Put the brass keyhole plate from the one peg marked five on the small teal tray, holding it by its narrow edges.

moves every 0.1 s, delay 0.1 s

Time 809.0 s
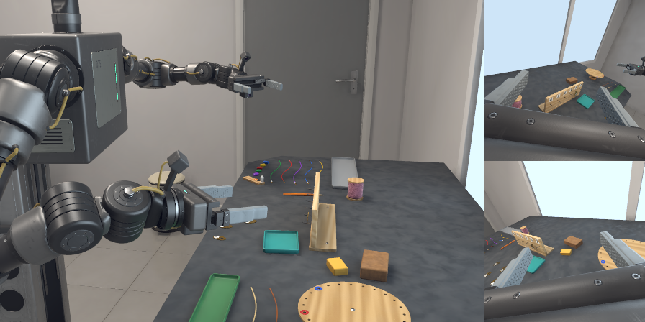C516 R503574453586510549550500413110e388594416 L519546625555507417417502445110e418543701

hold
R505503505499500503500
R512507512498500508497
R519512521497501513500
R523516529497502516486
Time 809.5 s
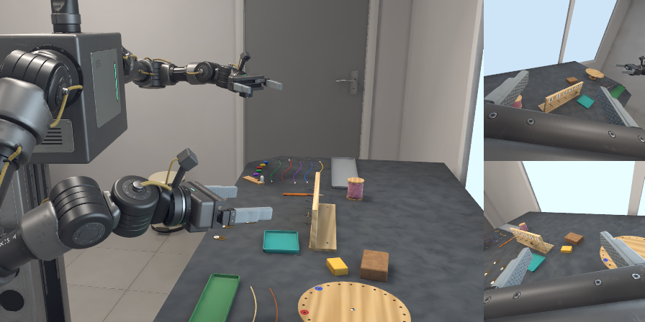C516 R507575456585517549549502413110e392592414 L519546625555507417417502445110e418543701

R525519536497503518500
R524521539498504518477
R523521541498505516500
R522520542498506515479e570498517
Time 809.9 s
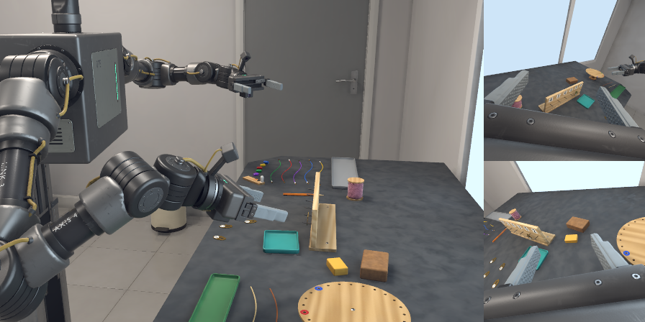C516 R517584471581539544544510411079e414588409 L519546625555507417417502444110e418543701

R521519545498507513500e570502527
R520518546498507510481
R518517547498507507500e556500534
R517516547498508505490e550497534
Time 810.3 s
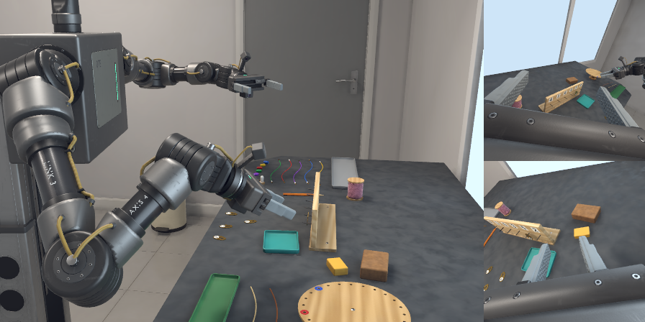C516 R526592492577554534531514406046e446589423 L519546625555507417417502445110e418543701

R514516547498508504500e545500539
R512517549498509503500e542501544
R509518548498511502500e537502552
R507518547497513501500e524517571
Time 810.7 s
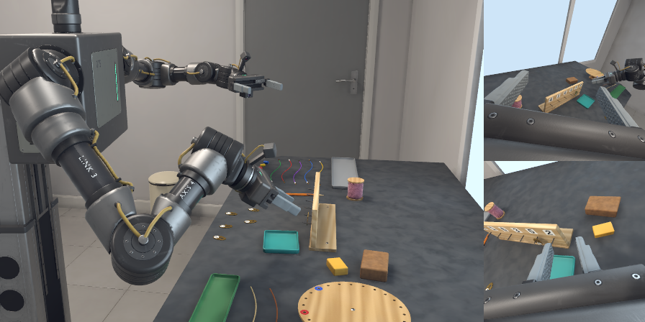C516 R531599512578558522518512402037e463589441 L519546625555507417417502444110e418543701

R505518546495514500500e509525577
R503520544494516501500e507515563
R502521534494516501500e513498542
R503519524494514499500
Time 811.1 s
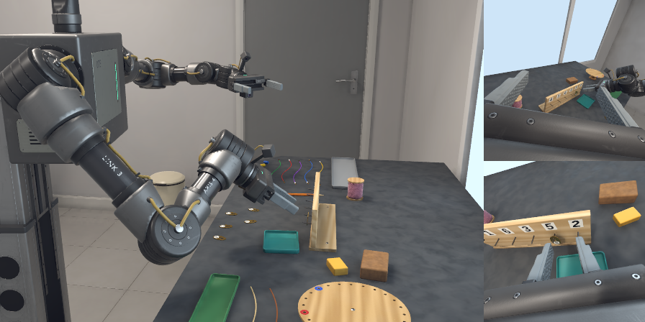C516 R533606528580560503499506400037e466595463 L519546625555507417417502445110e418543701

R505516515495512498500
R506513508497509498500
R505509504499506499500
hold
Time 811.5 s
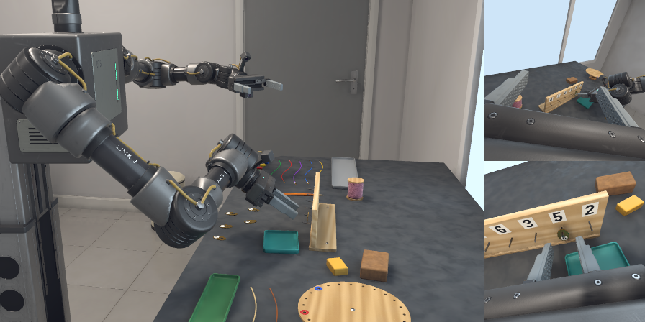C516 R535613534581557486483500401037e474589474 L519546625555507417417502445110e418543701

R500501500500500500500
hold
hold
R505503499
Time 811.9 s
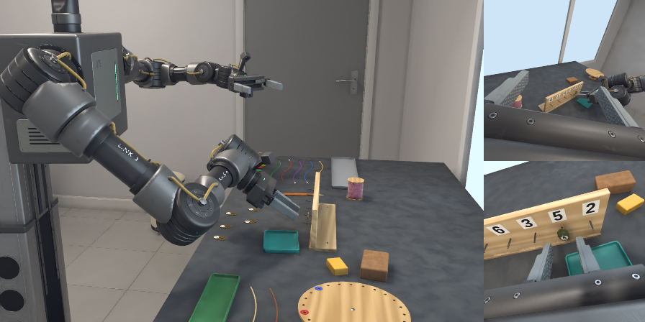C516 R535613534581557486483500401037e474589475 L519546625555507417417502445110e418543701

R509506498
R512507498
R511508497
R509506497
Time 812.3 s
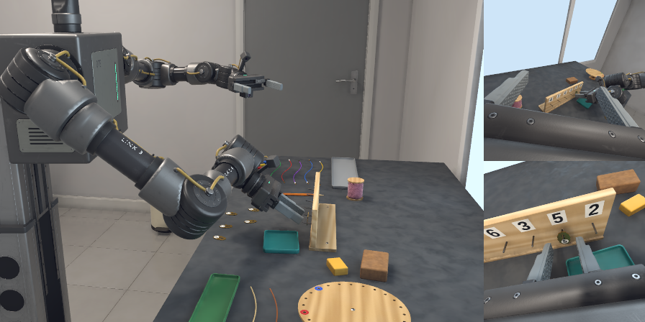C516 R539615533581557486483500401037e478584474 L519546625555507417417502445110e418543701

R507504498
R504503499
hold
hold
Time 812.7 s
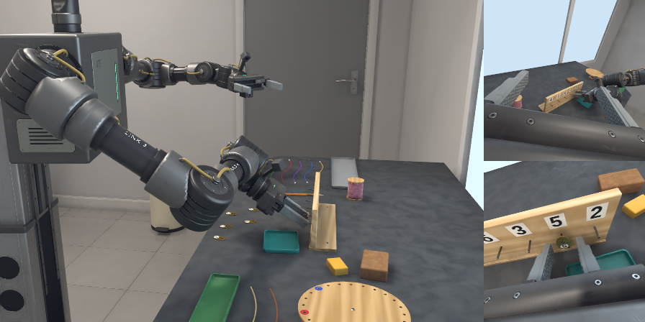C516 R541617533581557486483500401037e482580473 L519546625555507417417502445110e418543701

hold
R500500500500500500479
hold
hold
hold
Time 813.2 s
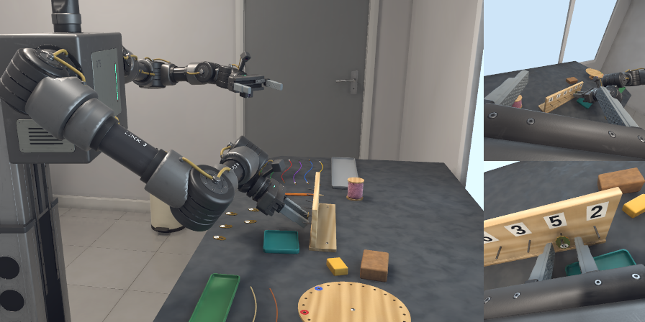C516 R541617533581557486483500401021e482579472 L519546625555507417417502445110e418543701

hold
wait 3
R500498500
R499498500
R496498500
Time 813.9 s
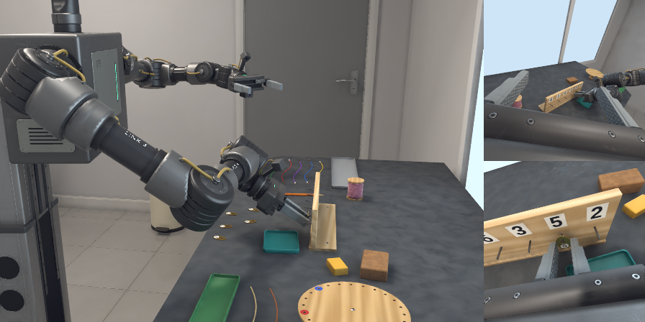C516 R541617533581557486483500401021e481580473 L519546625555507417417502445110e418543701

R493498501
R490498502
R489498502
R490499501499495499500
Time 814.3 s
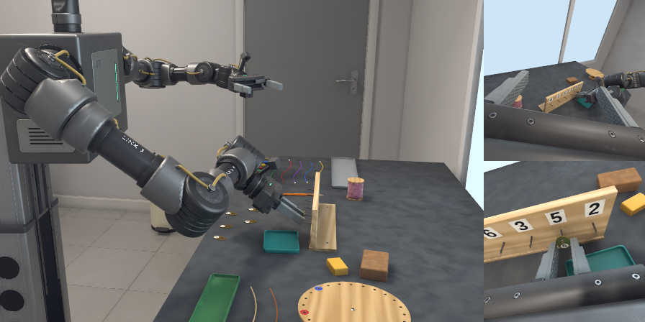C516 R538616533581557486483500401021e478584473 L519546625555507417417502445110e418543701

R493498501498490498500
R493497501496485498500
R491496502495482499500
R489496502493481500500
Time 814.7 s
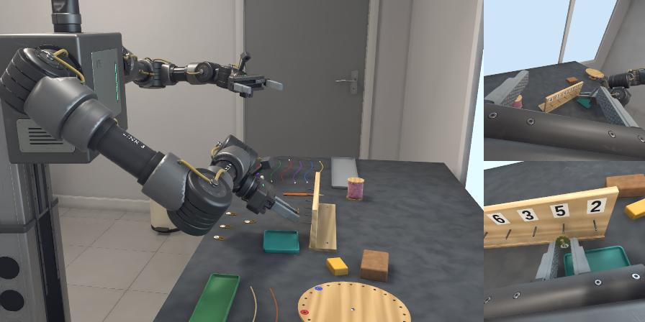C516 R534615534584554499502495400021e483576466 L519546625555507417417502445110e418543701

R489495501492482501500
R490494501490483502500
R492494500489483502500
R494494499489483502500
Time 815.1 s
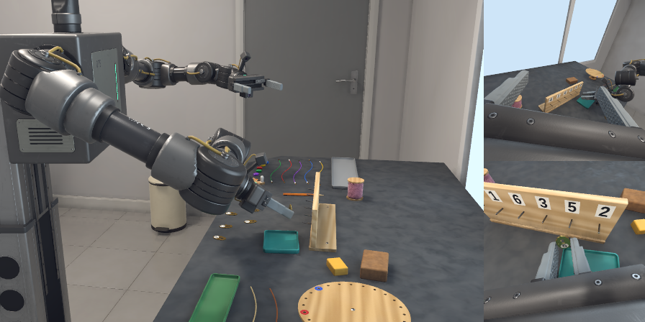C516 R530613535582556513527482405021e489564461 L519546625555507417417502445110e418543701

R495494498488484503500
R496495498487484504500
R497496498487485504500
R497496496487485504500
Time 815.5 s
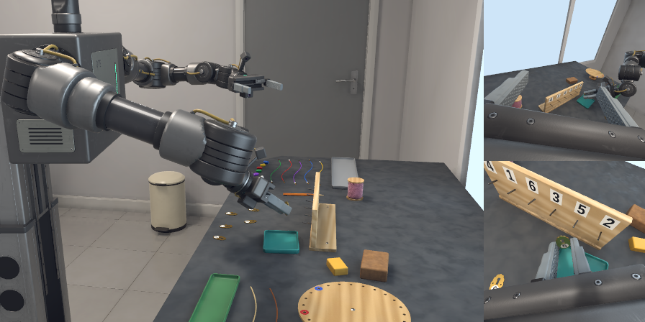C516 R528610534576562520548468419021e493550458 L519546625555507417417502445110e418543701

R497497496487485505500
R497498496487485505500
R498498496488485506500
R498499495488485506500
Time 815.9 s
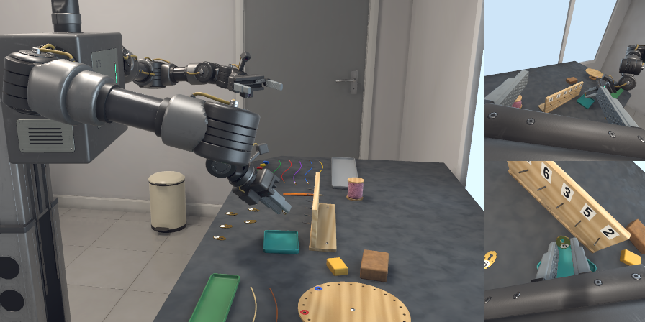C516 R527610532566571523566459438021e495542456 L519546625555507417417502445110e418543701

R497500494488485506500
R496500494488485506500
R496500495488485507500
R497501495488485508500
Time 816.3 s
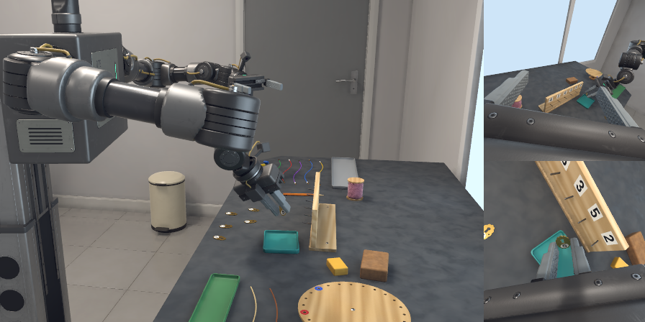C516 R526610530555580523581456461021e495536454 L519546625555507417417502445110e418543701

R496502495488486508500e504483504
R496502494488486507500
R496502494488486507500
R496502494488486508500
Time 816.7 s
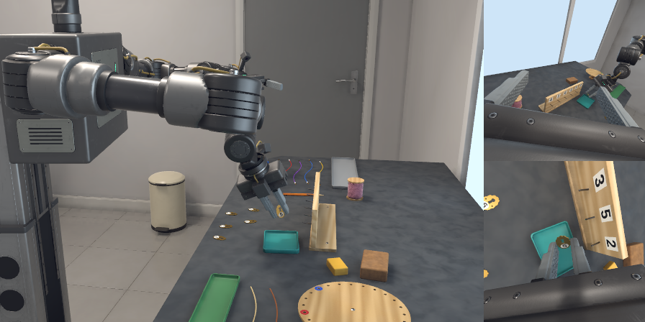C516 R524611528541589519591461486021e496530456 L519546625555507417417502445110e418543701

R496503493487487508500
R497504493487487508500
R498505493486487508500
R499505494486488508500e505482528
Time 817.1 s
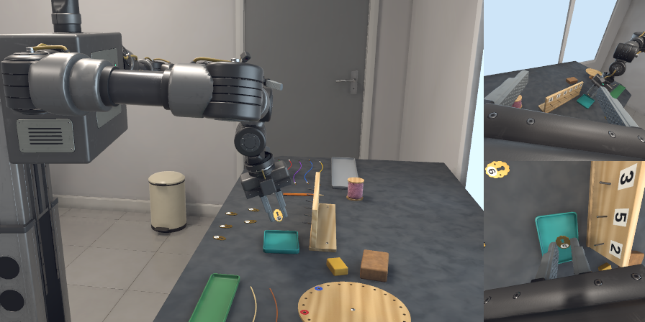C516 R523612525528596508595471511021e498526463 L519546625555507417417502445110e418543701

R500506495485489507500e504480531
R502506495485489507500e504485535
R502508495485489507500e502487539
R505508495486489507500e501492537
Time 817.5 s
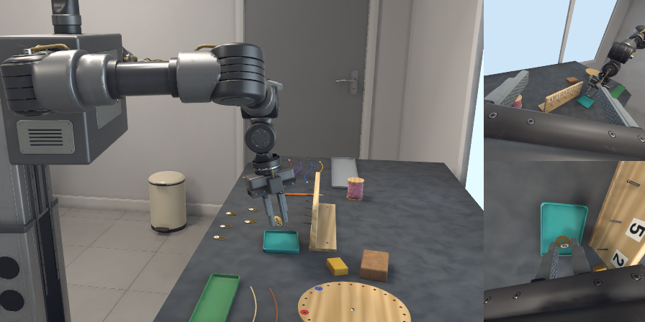C516 R524615523518598491594485531021e499519477 L519546625555507417417502444110e418543701

R505511495487490506500e499500535
R505508496489492505500e499504530 Le501500500
R504507497491493504500
R503503499495496502500
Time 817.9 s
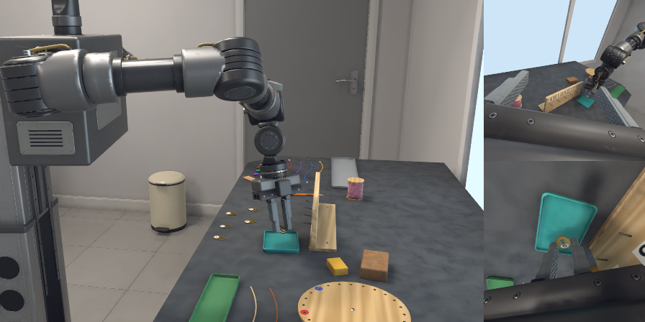C516 R526618521513597477590499544021e499520489 L519546625555507417417502445110e418543702

hold
hold
hold
R500506500
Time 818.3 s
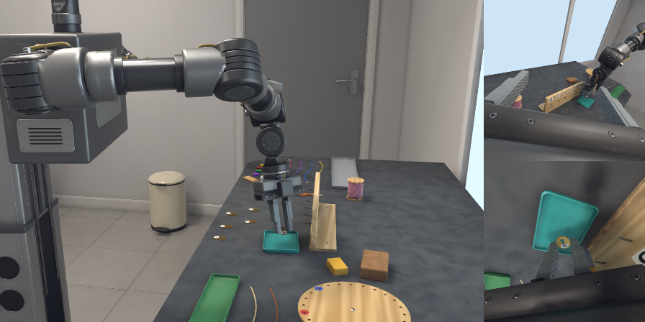C516 R526619521513596476589500545021e499520490 L519546625555507417417502445110e418543701

R500512500
R500514500
R500512500
R500510500
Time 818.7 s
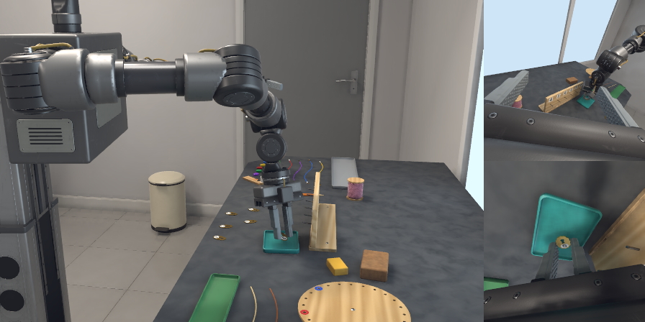C516 R526624521513596475589500545021e499523491 L519546625555507417417502445110e418543701

R500507500
R499504500
R499502500
hold
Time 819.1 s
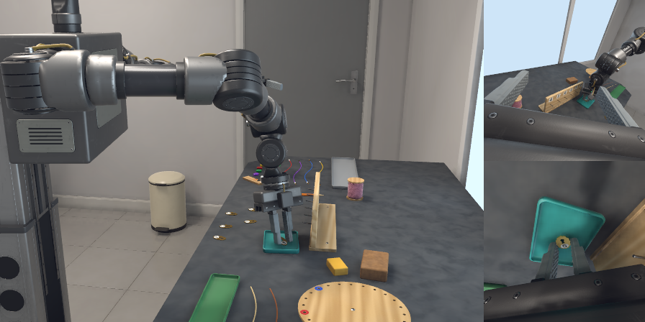C516 R526626521513596476589500545021e498526492 L519546625555507417417502445110e418543701

R500501500
hold
hold
R500501499500500500515
